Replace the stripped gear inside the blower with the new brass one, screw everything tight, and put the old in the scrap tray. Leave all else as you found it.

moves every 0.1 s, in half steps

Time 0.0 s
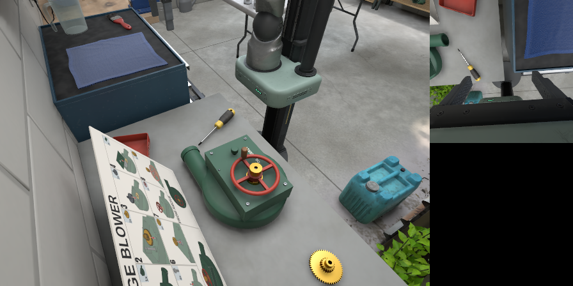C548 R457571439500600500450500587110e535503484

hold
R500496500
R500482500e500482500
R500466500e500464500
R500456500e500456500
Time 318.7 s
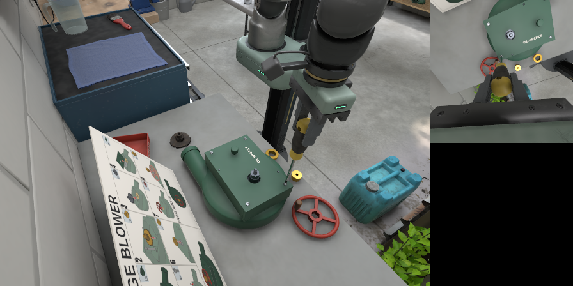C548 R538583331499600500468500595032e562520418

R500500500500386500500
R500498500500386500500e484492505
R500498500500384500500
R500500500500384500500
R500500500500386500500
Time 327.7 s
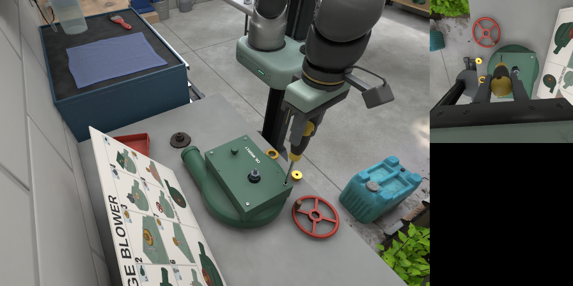C548 R538584330500600500418500443032e553517419

R500504500500498500500
R500502500500492500500
R500498500
R500492500500496500500
R497478502500496500500
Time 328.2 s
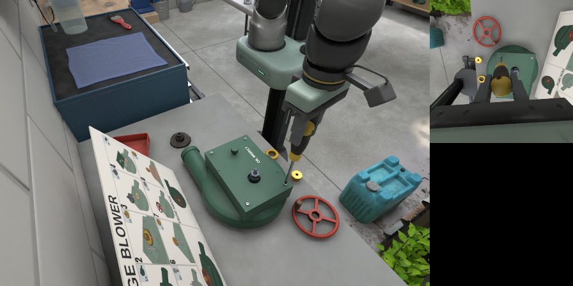C548 R538584330500600500420500439032e553516420

R486464508500488500500
R456462524500462500500
R426466540500436500500
R412470548500424500500
R411476550500420500500e456466536
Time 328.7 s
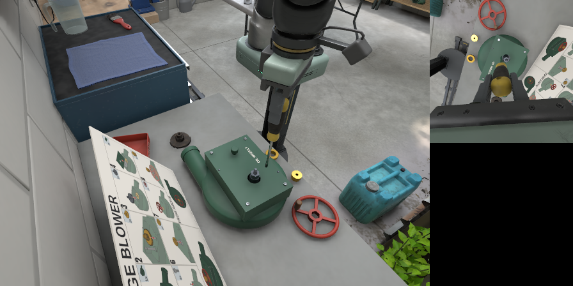C548 R523574338500600499454500411032e545508426

R410488552500416500500e458472535
R408498553500416500500e454474532
R409506550500418500500
R416512547500422500500
R434512537501440502500
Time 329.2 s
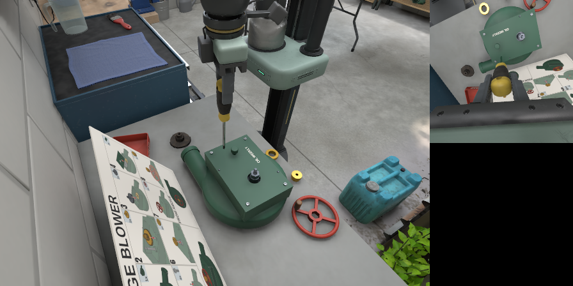C548 R499574352501600500530499405032e532502435

R456508524501460502500
R478504511500480500500
R493502504500494500500
hold
hold
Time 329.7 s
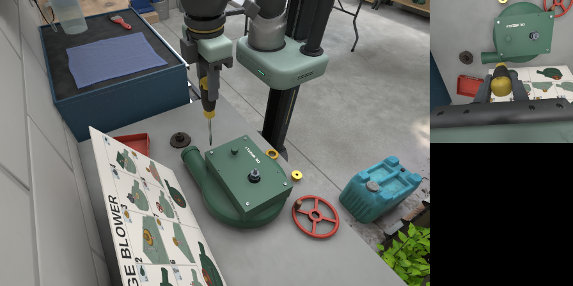C548 R493576356500600500548500412032e529501437

R502512499
R503526501
R503530501
R500528500
R500520500
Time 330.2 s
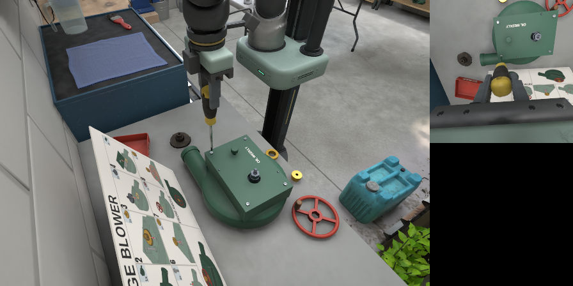C548 R493582356500600500548500412032e529502436

R500512500
R500508500
R500506500500508500500
R500508500500548500500
R500508500500592500500e523504488
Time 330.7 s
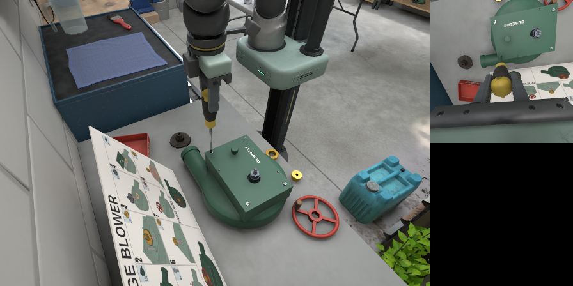C548 R493583356500600500533500406032e529502435

R502508499500612500500e529506485
R502508499500616500500e527506486
R502508499500616500500e525506487
R502508499500616500500e524508486
R502508499500616500500e524508486
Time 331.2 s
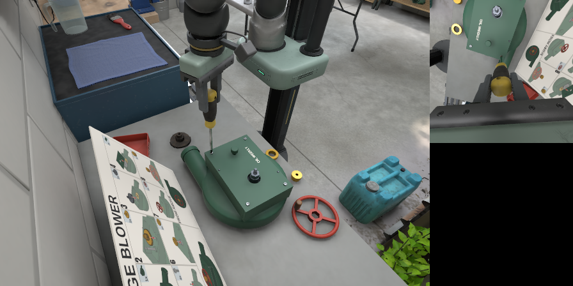C548 R493584356500600500431500428032e536504432

R500506500500616500500e524510486
R500506500499616498500
R500506500502616499500
R502506499502616499500e526514482
R502506499500616500500
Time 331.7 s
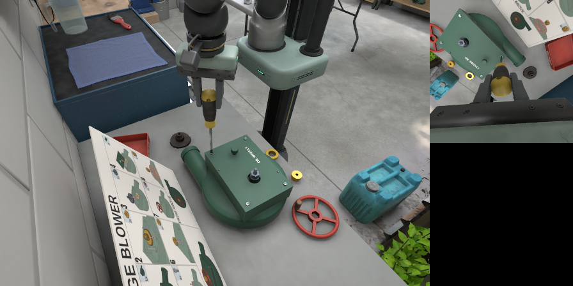C548 R493584356500600500405500530032e543506429

R502506499500614500500
R502506499499616498500e526518482
R502506499499616498500
R503506498500616500500
R502506499500616500500
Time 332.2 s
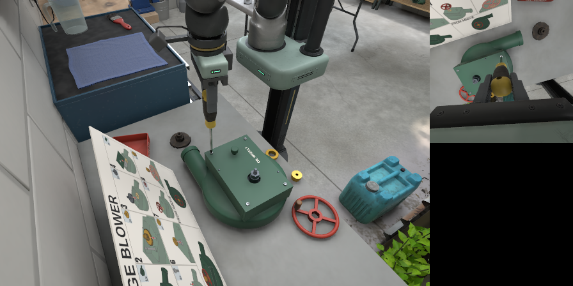C548 R493584356499600500484500599032e550510425

R502506499500616500500e525522480
R502506499500616500500
R502506499500616500500
R500506500500616500500e524528481
R502506499500608500500
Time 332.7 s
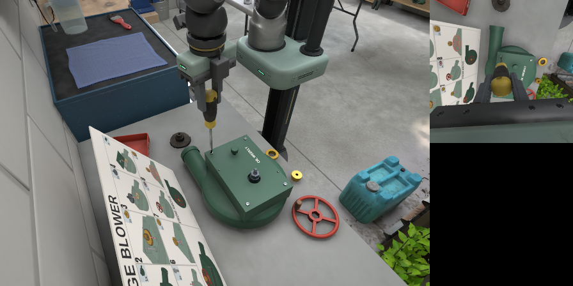C548 R493584356500600500582500558032e556516420

R502506499500566500500
R502506499500522500500
hold
hold
R502502499
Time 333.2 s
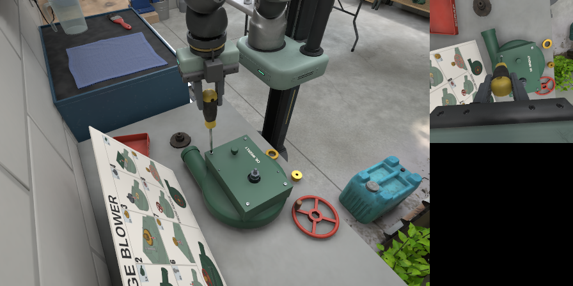C548 R493584356500600500595500531032e557518419

R502498499
R500494500
R500490500500492500500
R500494500500450500500
R500498500500406500500e487482513
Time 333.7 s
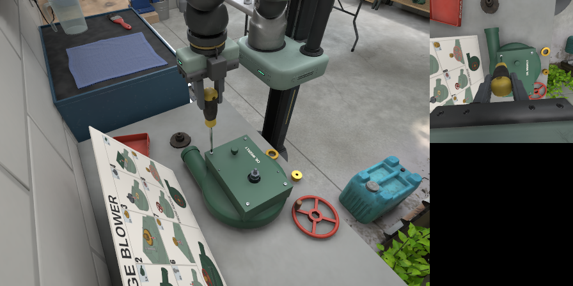C548 R493582356500600500583500556032e556516420

R500498500500390500500
R500500500500388500500
R500500500500386500500e479480515
R500498500499386498500
R500500500500386500500
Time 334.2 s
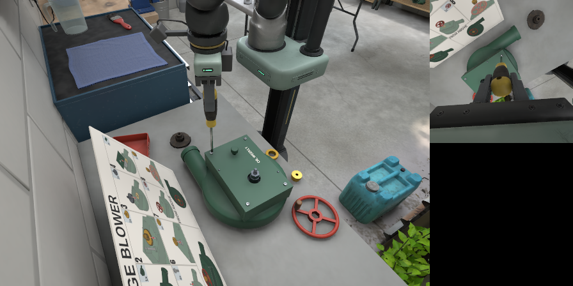C548 R493582356500600500488500599032e550511424

R498500501500386500500e479484512
R502500499500386500500
R502500499500384500500
R500498500500384500500
R500498500500386500500e479490512
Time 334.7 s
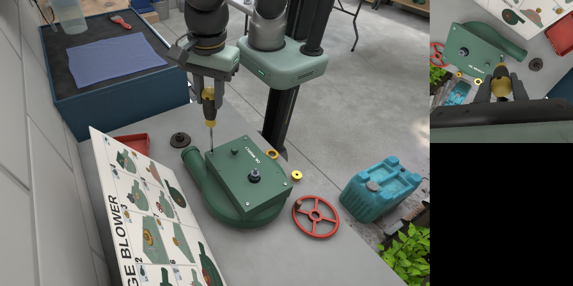C548 R493583356500600500406500533032e543506429

R500500500500386500500
R500500500500386500500
R498500501500386500500
R500500500500386500500e481492511
R502500499500386500500
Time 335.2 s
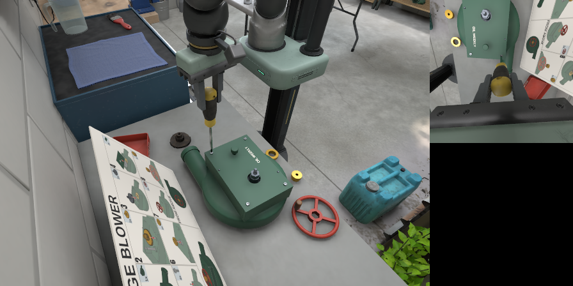C548 R493583356500600500428500430032e537504432

R502500499500386500500
R498498501500386500500
R500498500500386500500e481496511
R502500499499386498500
R500502500499392498500
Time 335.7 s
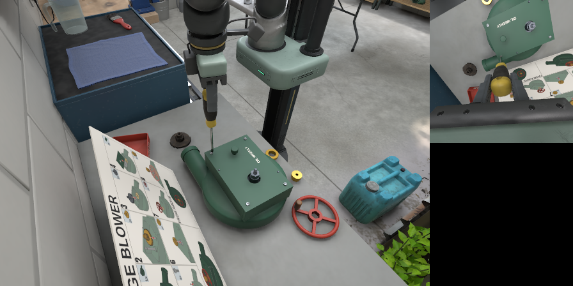C548 R493583356500600500530500405032e531503435

R498504501498434501500
R501506502
R503506501500498500500
R500508500502508499500
R500508500499548498500
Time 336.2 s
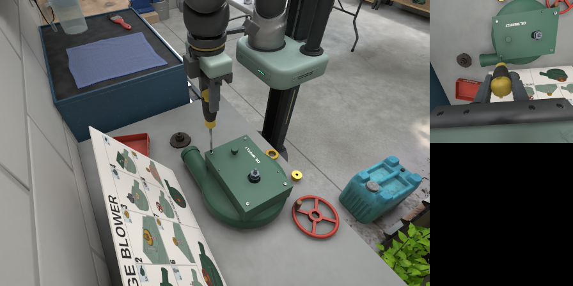C548 R493584356500600500540500409032e529502436

R500506500499594498500e523504488
R502506499500612500500
R502506496502616499500
R502506499500618500500
R500506500500616500500
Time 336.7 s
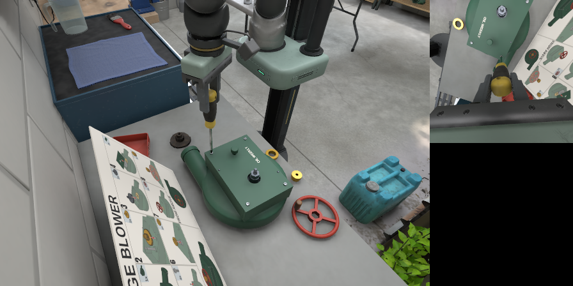C548 R493584356500600500439499421032e535503433

R500506500500616500500e527510484
R500506500501616497500
R502506499500616500500
R502506499500616500500
R502506499501618497500e528516481
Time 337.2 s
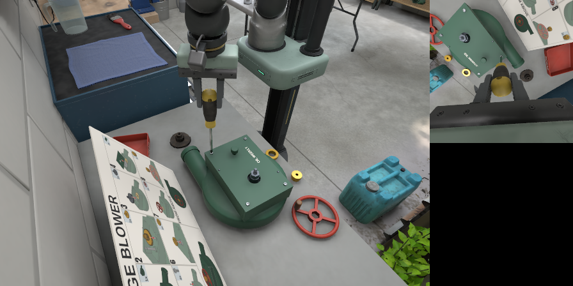C548 R493584356500600499402500519032e542505430

R502506499501618497500
R502506499500616500500
R502506499500616500500
R502506499499616498500e526520482
R502506499499616498500
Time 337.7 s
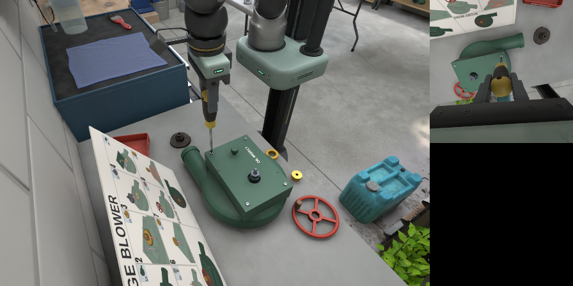C548 R493584356500600500473500596032e549510425

R502506499500616500500
R502506499500616500500
R502506499500616500500e525524480
R502506499500618500500
R502506499500618500500
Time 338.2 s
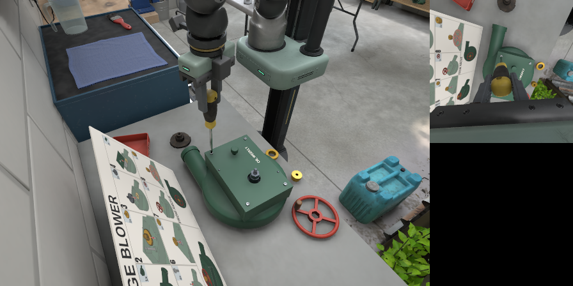C548 R493584356500600500575500566032e555515421

R502506499500608500500e522526482
R502506499500566500500
R502506499500524500500
hold
hold
R500502500
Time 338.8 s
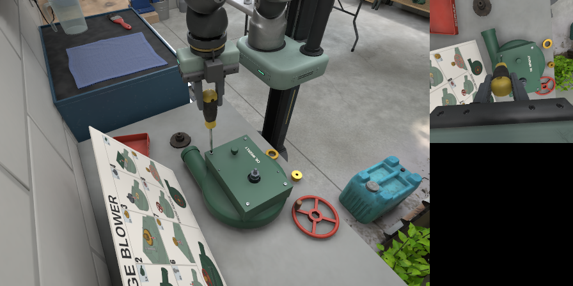C548 R493584356500600500595500531032e558518419

R500498500
R500494500
R500490500500492500500
R500494500500450500500
R500498500500408500500
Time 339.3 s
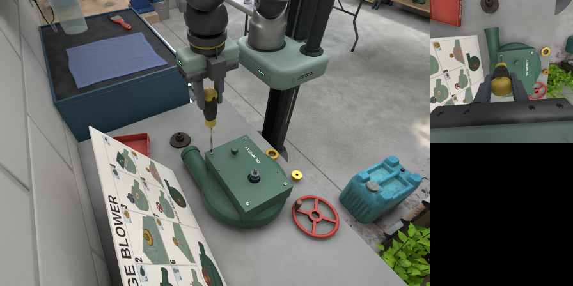C548 R493583356500600500583500555032e557517420

R500498500500390500500e482480513
R500498500500386500500
R500500500500384500500
R500500500500386500500e479482515
R500500500500386500500
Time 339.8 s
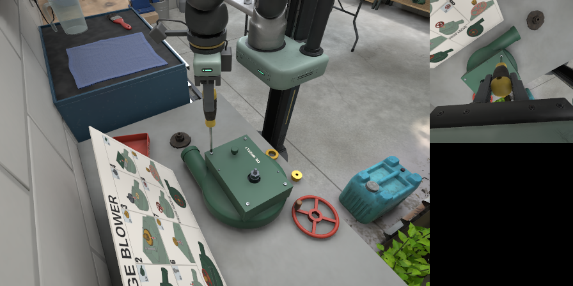C548 R493583356500600500488500599032e551511424

R502500499500386500500
R500498500500386500500e478484513
R500500500500386500500
R500500500500386500500
R498498501500386500500
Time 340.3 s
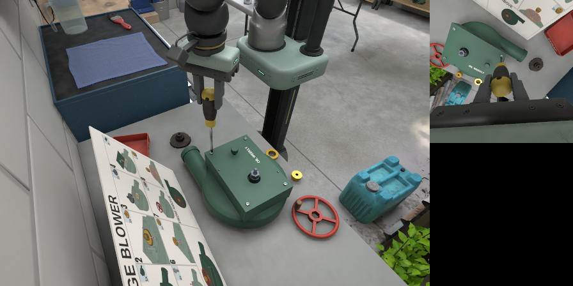C548 R493583356500600500406500534032e544506428

R500498500500384500500e479490512
R502500499500384500500
R502502499500386500500
R498500501500386500500
R500498500500386500500e481494511
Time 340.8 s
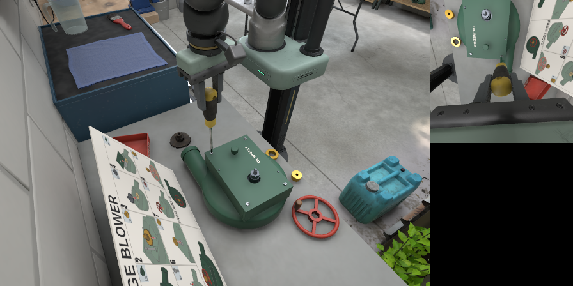C548 R493583356500600500428500430032e537504432

R502498499500386500500
R502500499500386500500
R498500501500386500500
R498500501497386499500e480496510
R500500500499394498500
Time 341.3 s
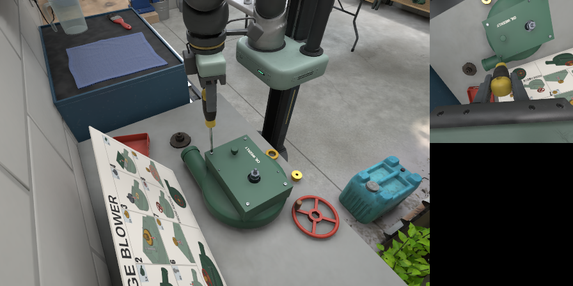C548 R493583356501600500530500405032e531503435

R501504502500434500500
R500508500
R502506499
R502506499500508500500
R500508500499548498500
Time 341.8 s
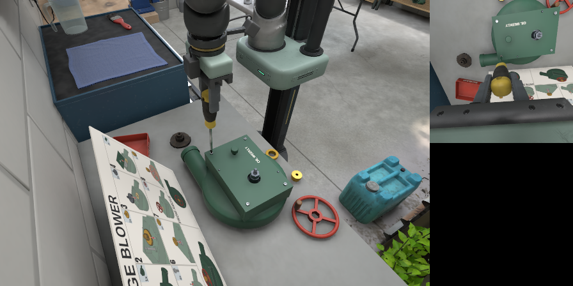C548 R493584356500600500540500409032e530503435

R500508500499592498500
R502506499500612500500
R502506499502616499500e529506485
R502506499499616498500
R502506499500616500500
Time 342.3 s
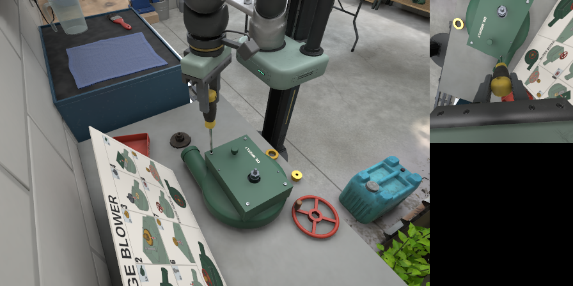C548 R493584356500600499440499420032e535503433

R502506499502618499500
R500506500501618497500e527512484
R500506500499616498500
R503506498500616500500
R502506499502616499500
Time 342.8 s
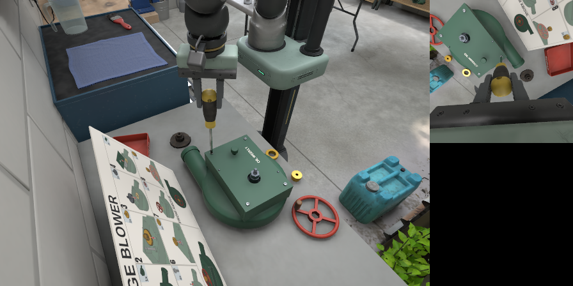C548 R493584356499600500402500519032e542506429

R502506499501616497500e526516482
R502506499499616498500
R503506498500616500500
R502506499500616500500
R502506499499616498500e525520483
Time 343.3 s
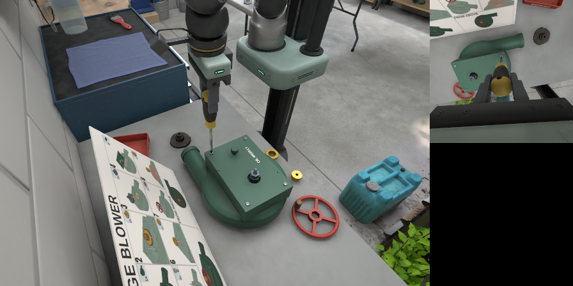C548 R493584356499600500473500596032e549509425

R502506499499618498500
R502506499500618500500
R502506499500616500500e525524480
R500506500500616500500
R502506499500616500500
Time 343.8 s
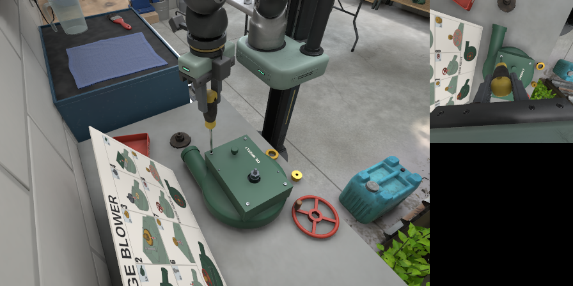C548 R493584356500600500574500567032e555515420

R500506500500608500500e520528483
R502506499500568500500
R502506499500524500500
hold
hold
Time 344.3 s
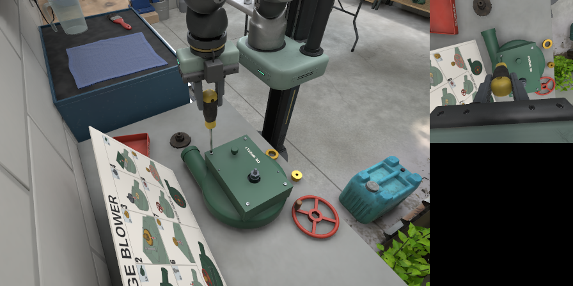C548 R493584356500600500595500532032e558519418

R502502499
R502498499
R500494500
R500492500500492500500
R500494500500452500500
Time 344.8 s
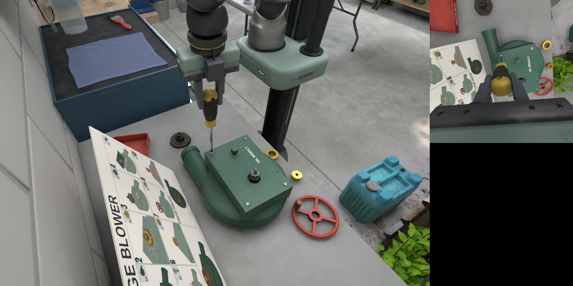C548 R493583356500600500592500539032e558518419

R500498500500408500500
R498498501499388498500e480478514
R500498500500386500500
R499500498500386500500
R500500500500386500500
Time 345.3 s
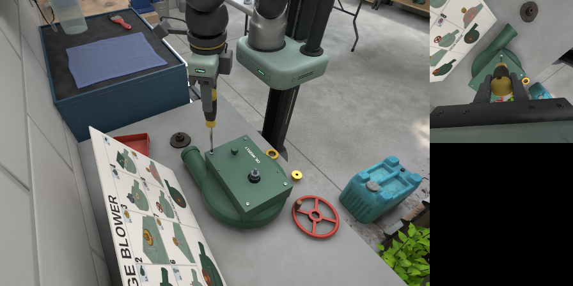C548 R493583356500600500510500600032e552512423

R500498500500386500500e480482514
R502498499500386500500
R502500499500386500500
R498500501500386500500
R500500500500384500500e478488513
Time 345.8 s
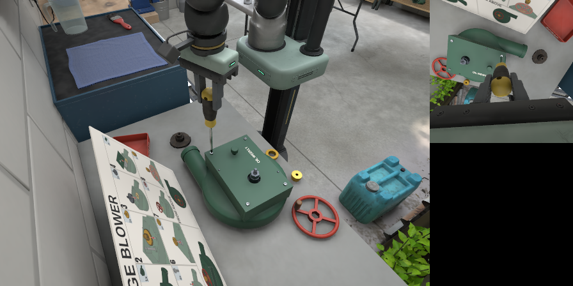C548 R493583356500600500415500553032e545507427

R500500500500384500500
R500500500500386500500
R500498500500386500500e479490512
R500500500500386500500
R503500501500386500500
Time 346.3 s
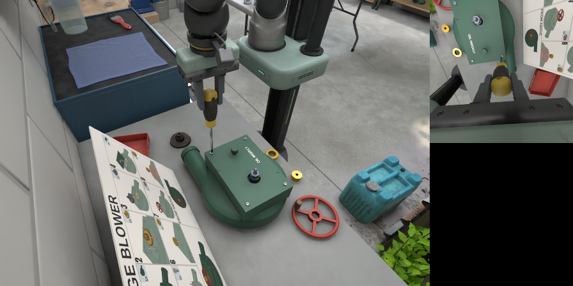C548 R493583356500600500415500448032e539504431

R499498503500386500500
R500500500500386500500e480496510
R500500500500386500500
R500500500500386500500
R500498500499384498500
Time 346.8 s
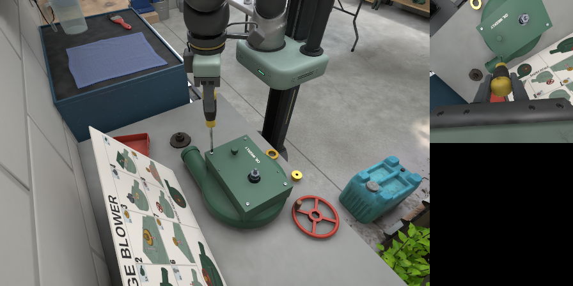C548 R493583356500600500509500400032e532503434

R500500500499392498500e482498509
R500504500498436501500
R500508500498480501500
R500508500
R500508500501508497500
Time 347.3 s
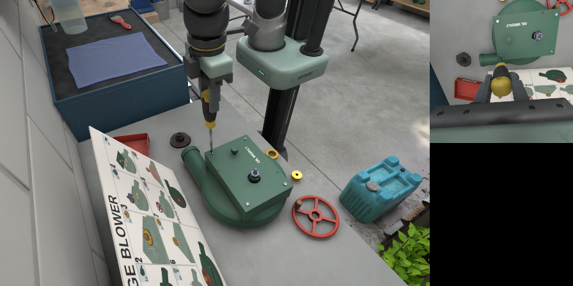C548 R493584356500600500546500411032e530502435

R502508499500548500500
R502506499500594500500
R502506499499612498500
R500506500499616498500e525506487
R502506499500618500500
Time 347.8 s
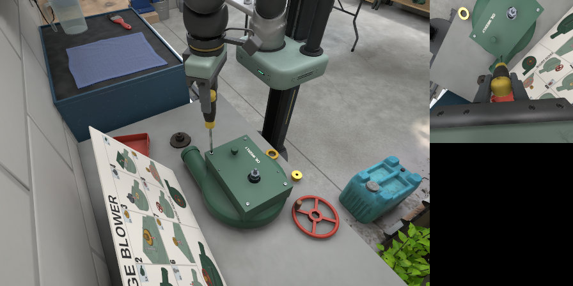C548 R493584356500600499458499409032e534503433

R502506499502616499500
R502506499501616497500
R502506499500616500500e527510484
R502506499500616500500
R502506499500618500500
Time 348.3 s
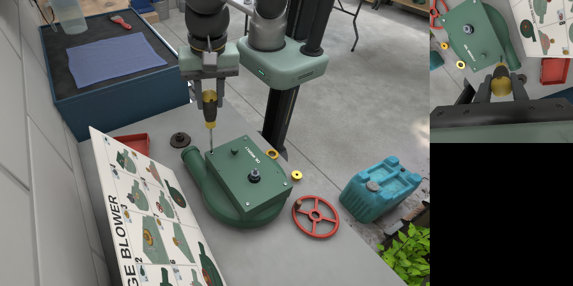C548 R493584356499600500400499496032e541505430

R500506500499618498500e526514482
R502506499499616498500
R502506499500616500500
R502506499500616500500e525518480
R502506499499616498500
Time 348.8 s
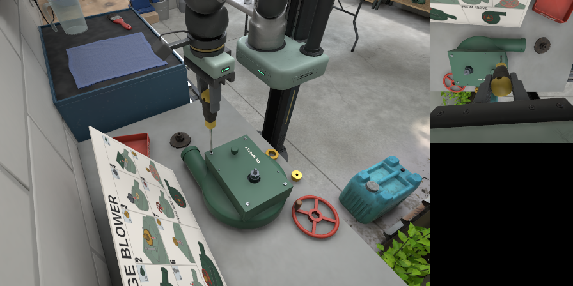C548 R493584356500600500452500588032e548509426

R502506499500618500500
R502506499500618500500e525524480
R501506497500616500500
R502506499500616500500
R500506500500616500500e525526480
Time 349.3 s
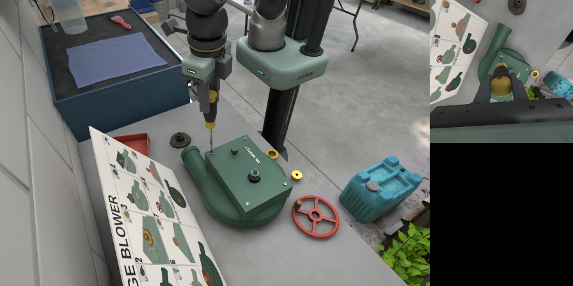C548 R493584356500600500558500582032e554514422

R502506499500618500500
R502506499500608500500
R502506499500566500500
R502506499500524500500
hold
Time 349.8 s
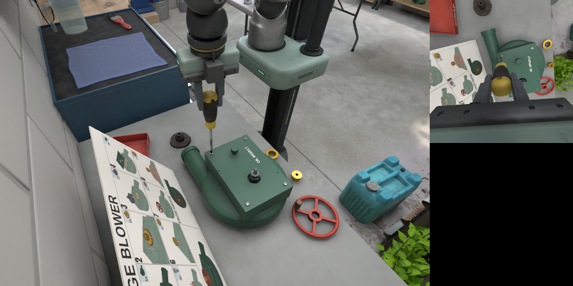C548 R493584356500600500595500532032e558518418

hold
R500502500
R500498500
R500494500
R500490500500494500500
R500494500500452500500e493494504
R500498500500406500500
